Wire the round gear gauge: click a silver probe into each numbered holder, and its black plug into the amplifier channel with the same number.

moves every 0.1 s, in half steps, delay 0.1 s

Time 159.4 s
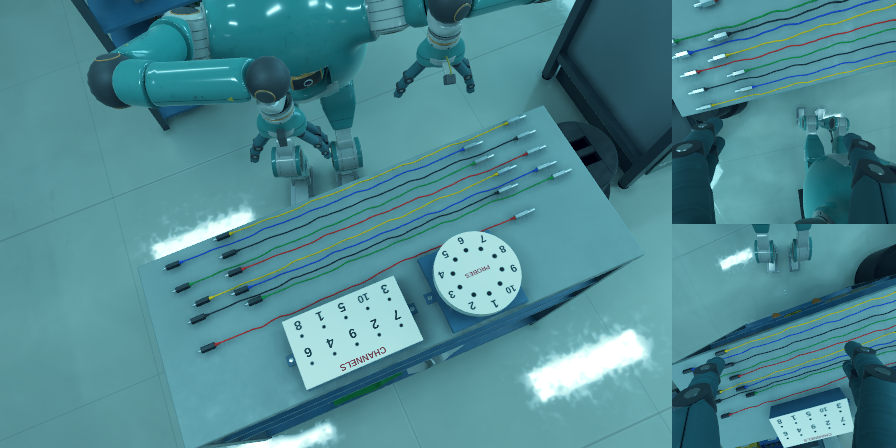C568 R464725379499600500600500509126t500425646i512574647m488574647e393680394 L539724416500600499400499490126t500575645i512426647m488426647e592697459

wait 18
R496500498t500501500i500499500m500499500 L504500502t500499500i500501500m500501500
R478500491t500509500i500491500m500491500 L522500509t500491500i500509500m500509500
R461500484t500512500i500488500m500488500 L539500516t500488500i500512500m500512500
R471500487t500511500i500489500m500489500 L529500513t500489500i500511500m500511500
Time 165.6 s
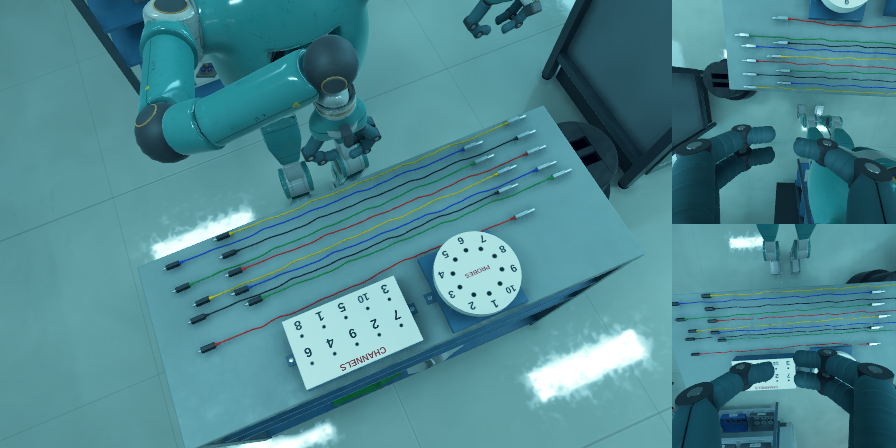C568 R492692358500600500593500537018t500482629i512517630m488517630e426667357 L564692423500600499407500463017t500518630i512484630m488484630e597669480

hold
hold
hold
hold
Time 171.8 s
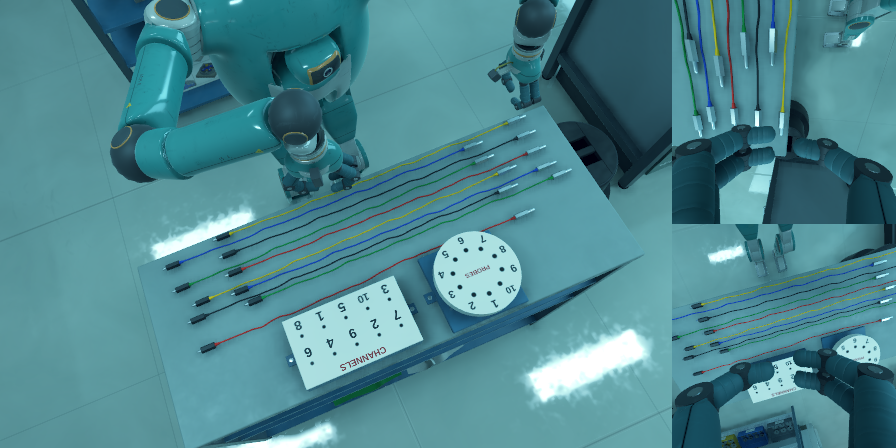C568 R481705345509599505599490509018t500482629i512517630m488517630e408677353 L589752429507600495462508592017t500518630i512484630m488484630e592667500

R419570444508546492500e396540505
R407576447508548492500e391540514
R395582453506550494500e383538526
R386580462504552496500
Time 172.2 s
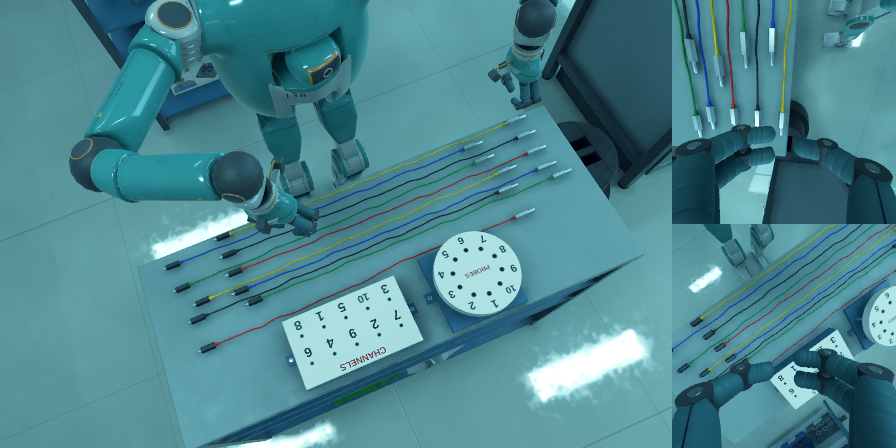C568 R461722334517598505595485473018t500482629i512517630m488517630e384686356 L589753429507600495462507592017t500518630i512484630m488484630e592667500

R380578470504554498500
R375578480504552502500
R375570492500550506500
R378562504498548508500
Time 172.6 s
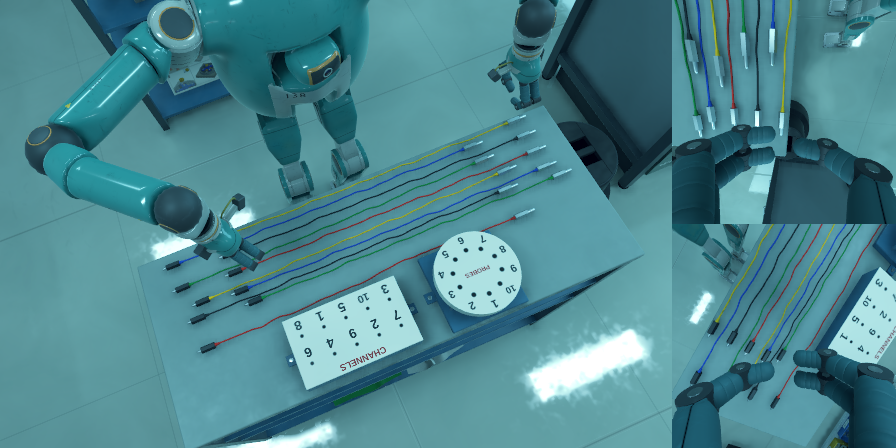C568 R434738330517599499577486438018t500482629i512517630m488517630e360688368 L589752428507600495462508592017t500518630i512484630m488484630e592667500

R382554512498544508500
R389544520498540508500
R399536523499536510500
R411528527499530512500
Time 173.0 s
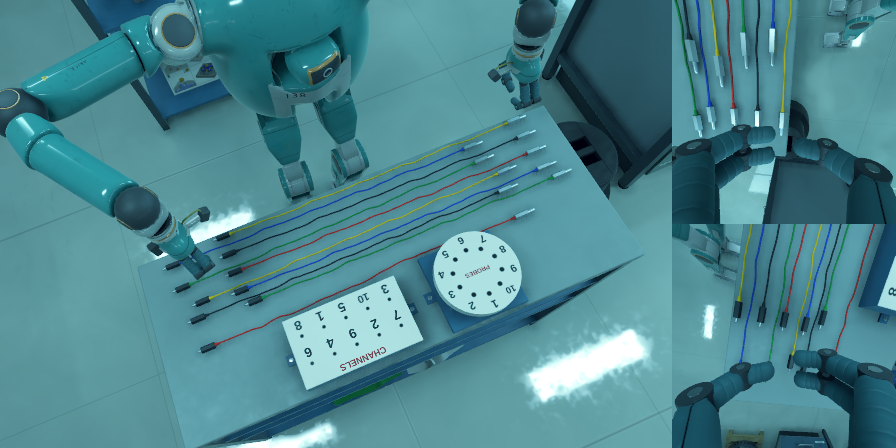C568 R409748334510599493555489417018t500482629i512517630m488517630e346681384 L589752429508600495462508592017t500518630i512484630m488484630e592667500

R423522528499526510500
R435516525499522510500
R447512523498518508500
R461508518500512506500
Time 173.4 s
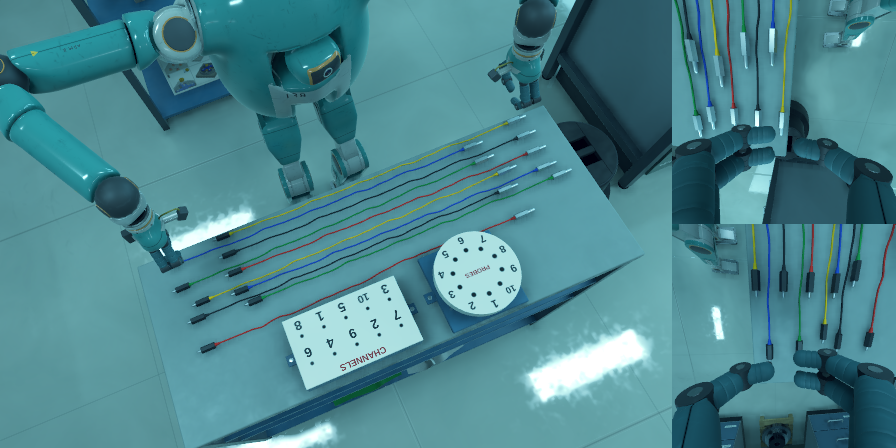C568 R394752339501600491541491409018t500482629i512517630m488517630e342672394 L589752429508600495462508592017t500518630i512484630m488484630e592667500

R473504513500508506500
R486502509500504504500
hold
hold
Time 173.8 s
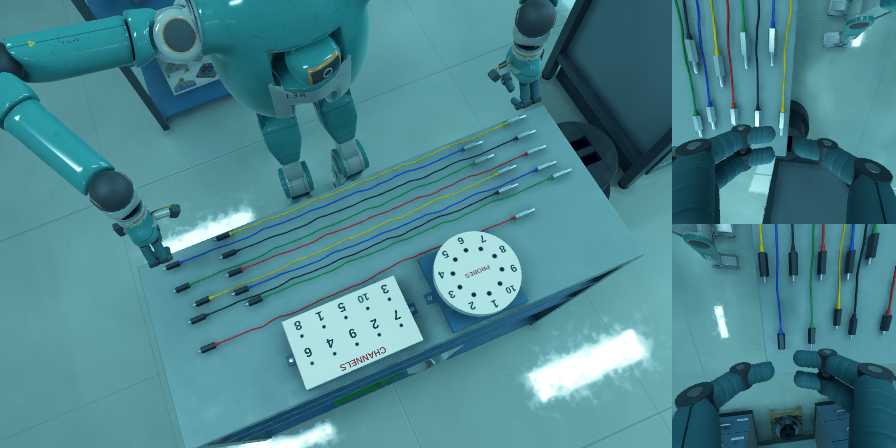C568 R390752341498600491538492408018t500482629i512517630m488517630e342670396 L589752429508600495462508592017t500518630i512484630m488484630e592667500

hold
R500524498
R500548498
R500556498500502500500
R500556496
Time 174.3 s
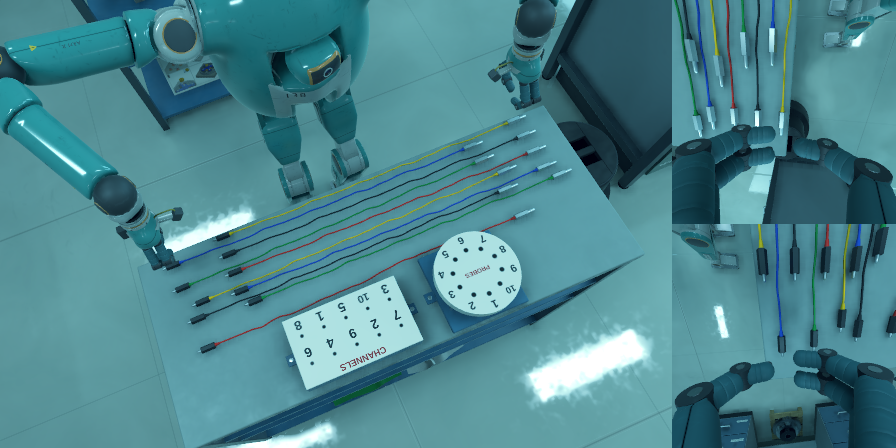C568 R390759341498600491538493408018t500482629i512517630m488517630e342674394 L589752429508600495462508592017t500518630i512484630m488484630e592667500

R500556496
R502552498
R500532500
hold
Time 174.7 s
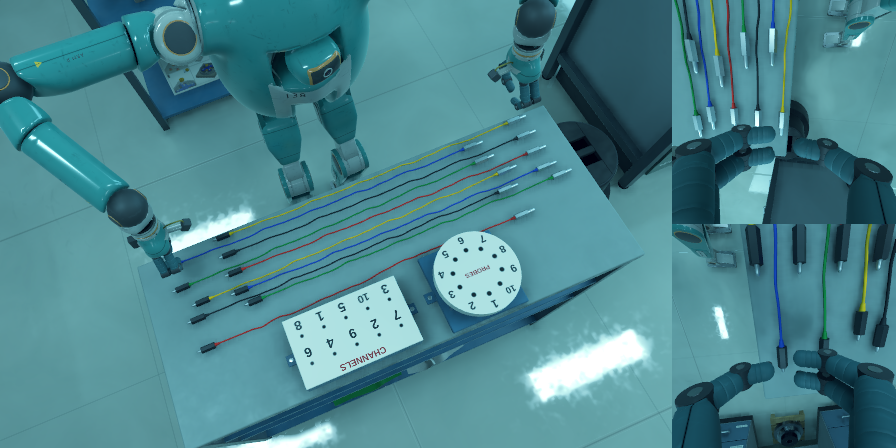C568 R390770340498600491537493407018t500482629i512517630m488517630e342679390 L589752429508600495462508592017t500518630i512484630m488484630e592667500

hold
hold
R496518498490500497500
R492536496482500493500
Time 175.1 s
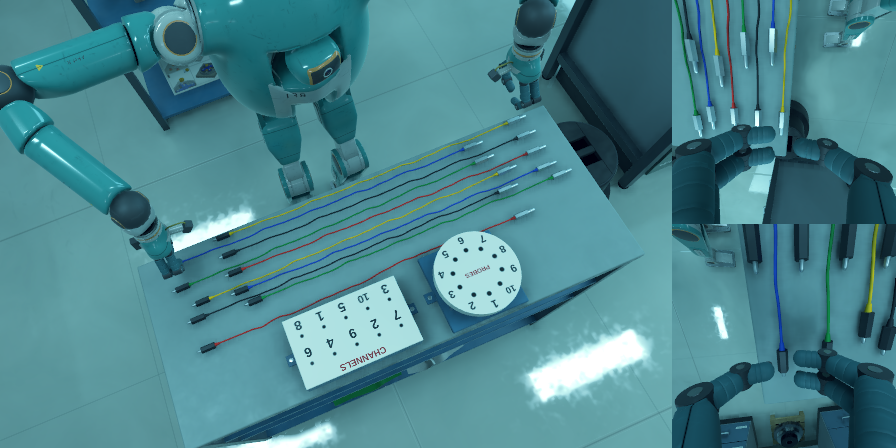C568 R390772340499599488537489408018t500482629i512517630m488517630e342679391 L589752429508600495462508592017t500518630i512484630m488484630e592667500

R492536498484500493500
R496528500
R498522500496500498500
R500520500
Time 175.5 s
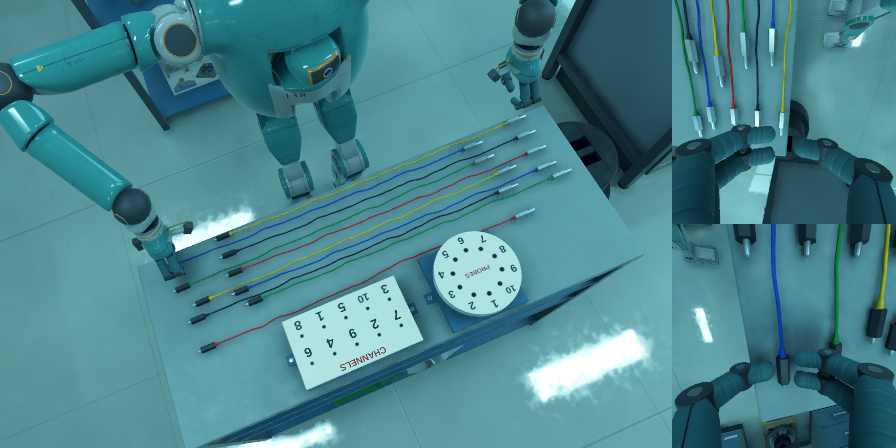C568 R389779340502598480537481409018t500482629i512517630m488517630e341680392 L589752429508600495462508592017t500518630i512484630m488484630e592667500

R500512500500500500500
hold
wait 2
Rt500504501i500495500m500495500
hold
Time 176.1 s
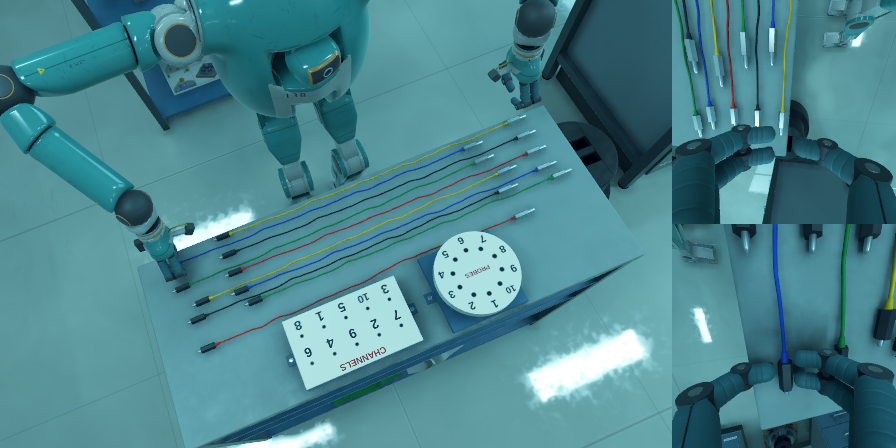C568 R389780340502598480537481409017t500483628i512517630m488517630e341681391 L589752429508600495462508592017t500518630i512484630m488484630e592667500

R500500498
Rt500503501i500495500m500495500
Rt500499500i500499500m500499500
Rt500500499i500499499m500499499
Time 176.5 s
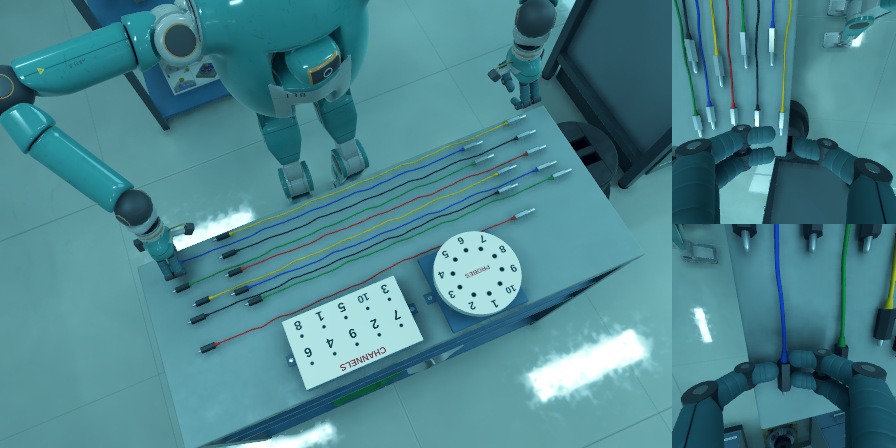C568 R389780340502598480537481409009t500486629i512512631m488512631e341681391 L589752429508600495462508592017t500518630i512484630m488484630e592667500

Rt500501498i500499498m500498498
Rt500503499i500498499
Rm500498499
R502502500
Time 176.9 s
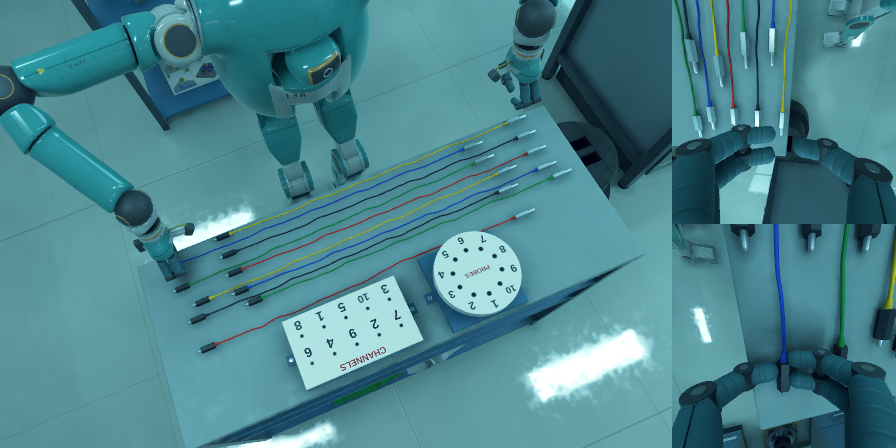C568 R389780340502598480537481409009t500486628i512512630m488512630e341681391 L589752429508600495462508592017t500518630i512484630m488484630e592667500

hold
R500502500
hold
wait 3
R502490500
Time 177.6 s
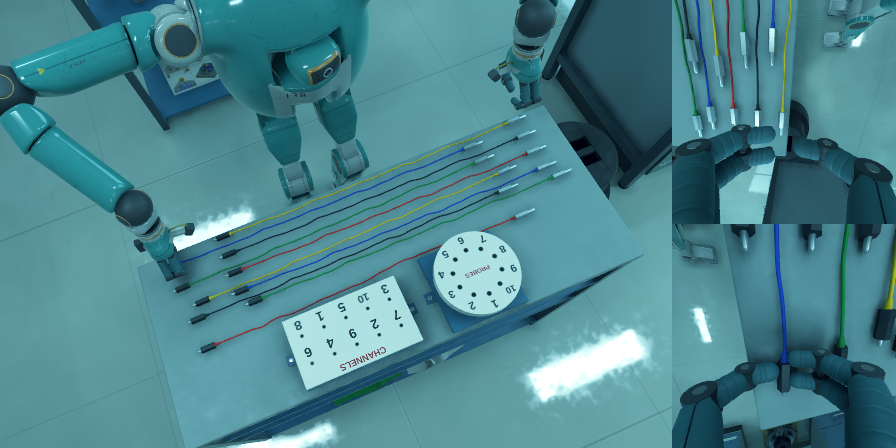C568 R389780340502598480537481409008t500486628i512512630m488512630e341681391 L589752429508600495462508592017t500518630i512484630m488484630e592667500

R504478500500500496500
R510458495503502488500t500503499i500497499m500497500
R520444491505502478500m500497499
R541442484506502470500t500504498i500496498m500496499
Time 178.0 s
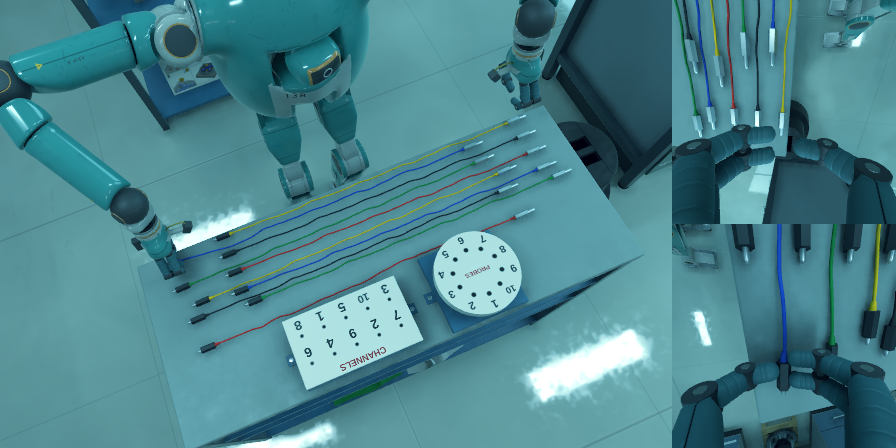C568 R391774339508598482535480408008t500487629i512512631m488512630e341675394 L589752429508600495462508592017t500518630i512484630m488484630e592667500

R563446479506504466500t500505498i500495498m500496498
R579454474508504464500i500495497
R589460469508504464500t500506497i500494497m500495498
R593464469508504464500
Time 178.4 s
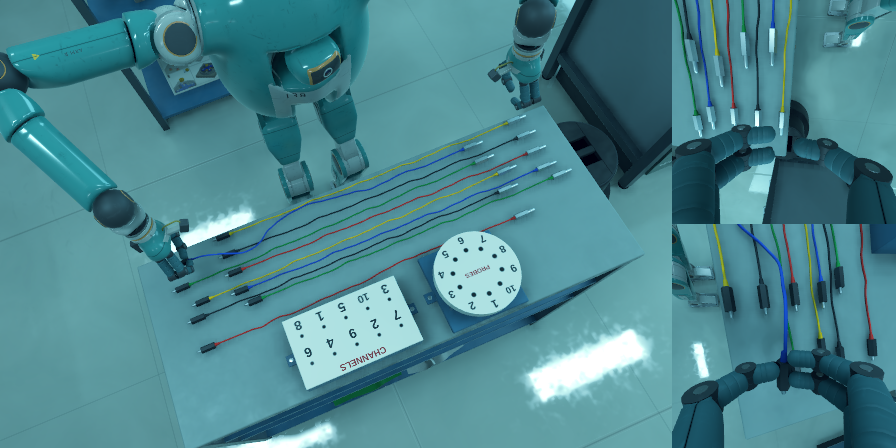C568 R406763334533593486527477406007t500487629i512512631m488511631e342677392 L589752429508600495462508592017t500518630i512484630m488484630e592667500

R593462471508504464500t500507496i500493496m500494497
R593462471508504464500
R591464469506504464500
R591466469506504464500t500508495i500492496m500493496
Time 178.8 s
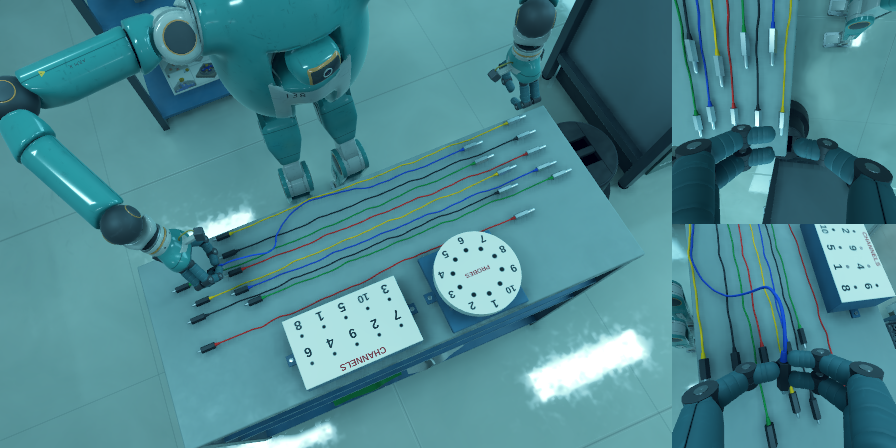C568 R427754328556582490517477404007t500487629i512511631m488511631e345686384 L589752429508600495462508592017t500518630i512484630m488484630e592667500

R593466471508504464500
R593468471508504464500t500509495m500492496e530546462
R595476469506506466500t500510495i500491495m500491496
R597486469506504468500
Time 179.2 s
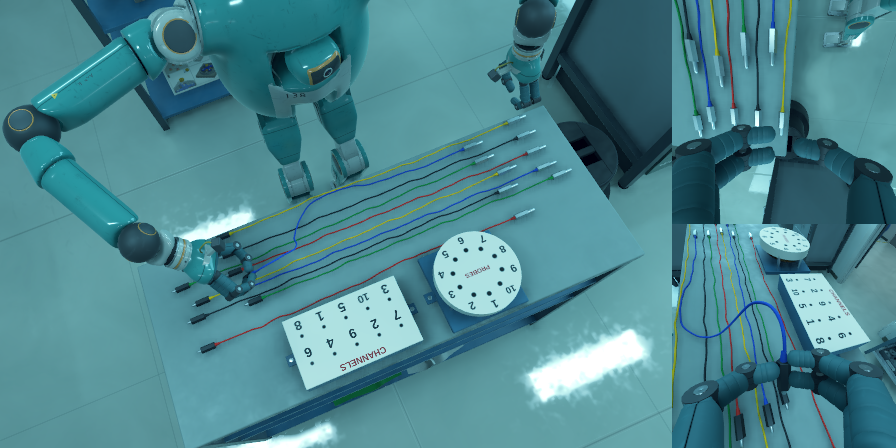C568 R448747321576564492508479403007t500487629i512511631m488511631e352697375 L589752428508600495462508592017t500518630i512484630m488484630e592667500

R599496469507504472500t500511494i500490494m500490495
R601500469505504474500
R601502469505504474500
R599504469505504472500
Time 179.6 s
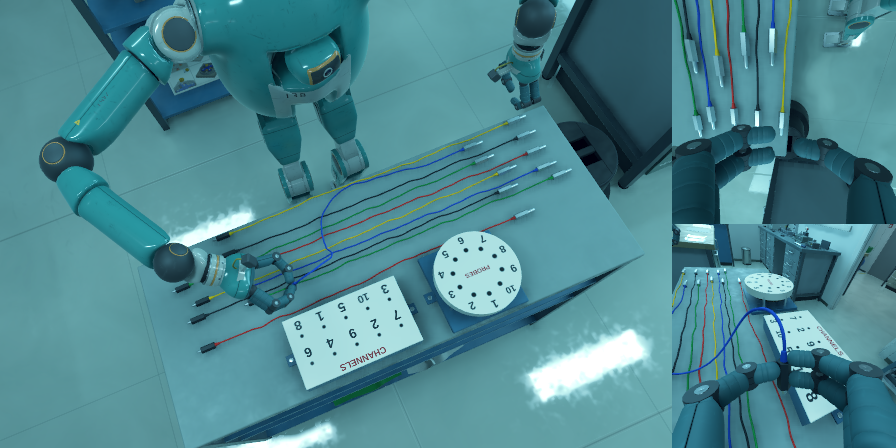C568 R470746314588547493501482402007t500487629i512511631m488511631e365712367 L589752429508600495462507592017t500518630i512484630m488484630e592667500

R601504469505504472500e579562474
R601506469505504474500
R601504469505504474500
R599506469507504474500
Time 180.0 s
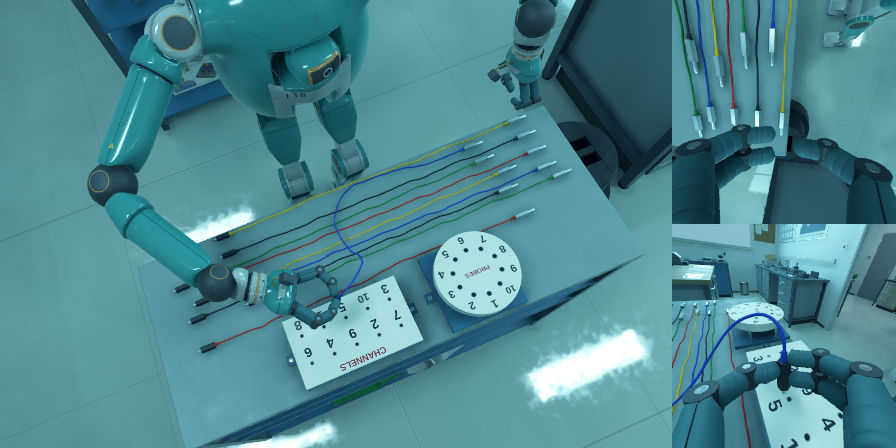C568 R492746307596528492496487401007t500487629i512511631m488511631e385726362 L589752429508600495462508592017t500518630i512484630m488484630e592667500

R597508469507504474500
R589518475505504478500
R575528484503504484500
R554536491501504490500
